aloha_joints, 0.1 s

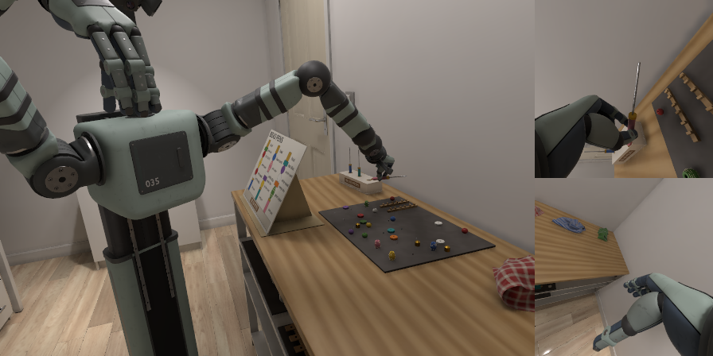R joints 159 27 53 78 75 -32 -44, 516 -220 467, 0 0 -100, 100 0 0, 81, tips 13 -10 103, 18 89 104, 3 90 105, -11 90 102. L joints 123 28 -39 90 27 -3 28, 313 698 106, -35 24 -90, -17 -97 -20, 1, tips 13 -30 104, 14 -48 105, 5 -38 53, -8 -36 47. Torso joints 730. Base. Camera 886 -377 482, -70 65 -28, 70 71 -9
[2.153, 0.490, -0.676, 1.576, 0.476, -0.056, 0.480, 0.01, 0.013, -0.030, 0.104, 0.014, -0.048, 0.105, 0.005, -0.038, 0.053, -0.008, -0.036, 0.047, 2.766, 0.464, 0.925, 1.357, 1.309, -0.553, -0.764, 1.00, 0.013, -0.010, 0.103, 0.018, 0.089, 0.104, 0.003, 0.090, 0.105, -0.011, 0.090, 0.102, 0.730, 0.000, 0.000, 0.000]

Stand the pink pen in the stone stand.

[2.201, 0.541, -0.696, 1.580, 0.508, -0.042, 0.584, 0.00, 0.014, -0.040, 0.101, 0.015, -0.038, 0.102, 0.005, -0.038, 0.053, -0.008, -0.036, 0.047, 2.766, 0.464, 0.925, 1.357, 1.309, -0.553, -0.764, 1.00, 0.013, -0.010, 0.103, 0.018, 0.089, 0.104, 0.003, 0.090, 0.105, -0.011, 0.090, 0.102, 0.730, 0.000, 0.000, 0.000]
